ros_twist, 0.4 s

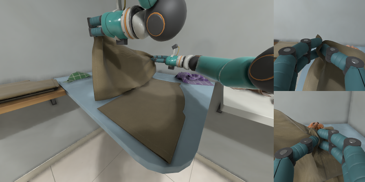R 793 -107 109, 64 77 2, 77 -64 1, 0, tips 0 -8 145, 12 5 146, -12 5 146. L 549 130 222, 64 77 2, 77 -64 0, 0, tips 0 8 145, 12 -4 146, -12 -5 146. Base. Head 0 25. Camera 194 0 168, 91 0 -42, 0 -100 0

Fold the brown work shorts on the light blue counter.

right_twist: {linear: {x: -0.005, y: -0.005, z: -0.003}, angular: {x: 0.00, y: 0.00, z: 0.00}}
right_gripper: {position: 0.000}
right_thumb: {thumb_x: 0.000, thumb_y: 0.000, thumb_z: 0.000}
right_index: {index_x: 0.000, index_y: 0.000, index_z: 0.000}
right_middle: {middle_x: 0.000, middle_y: 0.000, middle_z: 0.000}
left_twist: {linear: {x: -0.009, y: -0.010, z: -0.003}, angular: {x: 0.00, y: 0.00, z: 0.00}}
left_gripper: {position: 0.000}
left_thumb: {thumb_x: 0.000, thumb_y: 0.000, thumb_z: 0.000}
left_index: {index_x: 0.000, index_y: 0.000, index_z: 0.000}
left_middle: {middle_x: 0.000, middle_y: 0.000, middle_z: 0.000}
cmd_vel: {linear: {x: 0.000, y: 0.000}, angular: {z: 0.000}}
head: {pan: 0.00, tilt: 0.00}
